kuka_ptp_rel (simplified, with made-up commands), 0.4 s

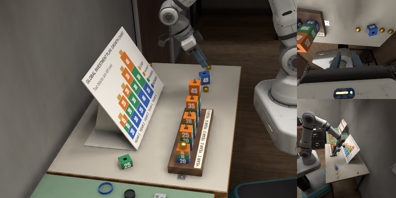R joints 19 15 120 -6 74 -10, 353 -128 171, -49 6 -87, -10 -99 -1, 36. Torso joints 454. Base. Camera 594 1162 861, -2 -84 -54, -99 8 -8

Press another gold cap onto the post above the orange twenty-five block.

PTP_REL {A1 6.48, A2 9.06, A3 2.24, A4 -5.32, A5 -11.64, A6 -2.92}
